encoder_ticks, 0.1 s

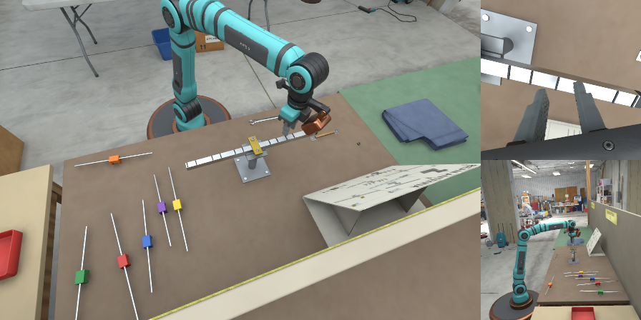R joints -19 8 82 0 90 -2, 702 219 190, 0 0 -100, -35 94 0, 30. Camera 1066 -163 788, -46 25 -85, 44 90 3
1832,2137,2984,2046,3068,2028,30

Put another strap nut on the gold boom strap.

1780,2186,2928,2045,3077,1938,30
